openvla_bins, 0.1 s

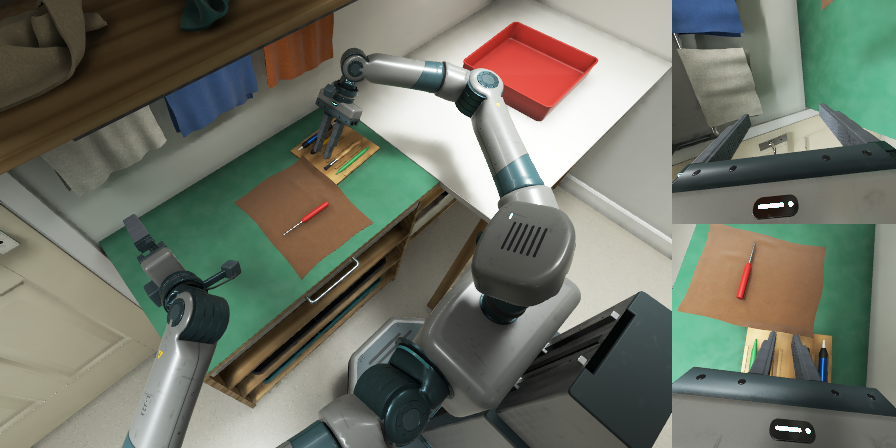R -40 -217 1112, -34 75 56, -71 -60 38, 29. L -360 46 735, -61 -35 71, 28 74 61, 128. Base. Camera 903, 0 -52 -85

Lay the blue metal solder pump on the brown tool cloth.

130 116 136 124 123 130 58 128 128 128 128 128 128 255 128 128 128
